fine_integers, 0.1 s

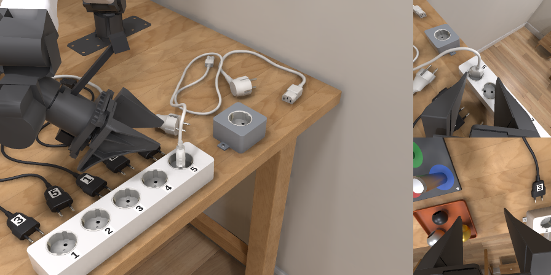R 399 -294 119, -3 0 -100, 3 100 0, 75. L 485 60 104, 62 51 -59, 66 -75 5, 52. Camera 928 -301 585, -51 55 -66, 73 69 1
39878,-29381,11908,-523,-31102,16,7500,48526,5967,10388,-23977,-9444,-12450,5173

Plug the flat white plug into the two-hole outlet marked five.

39876,-29371,11907,-519,-31102,16,7500,46788,4312,13940,-24460,-9443,-12950,5146
